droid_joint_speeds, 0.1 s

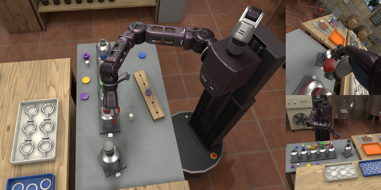R joints 87 43 -84 86 103 -60 -27, 555 -104 278, 0 0 -100, 41 91 0, 42, tips 14 9 105, 20 64 105, 5 65 105, -8 36 47, -18 35 43. Torso joints 700. Base. Camera 715 400 1250, -27 -45 -85, -88 47 4

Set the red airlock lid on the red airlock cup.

[-0.08, 0.22, 0.10, -0.28, 0.05, -0.10, -0.20, 0.67, 0.000, 0.019, -0.010, -0.010, -0.011, 0.000, 0.000, -0.011, -0.010, 0.000, 0.000, 0.000, 0.000, 0.000, 0.000, 0.000, 0.000, 0.000, 0.00]
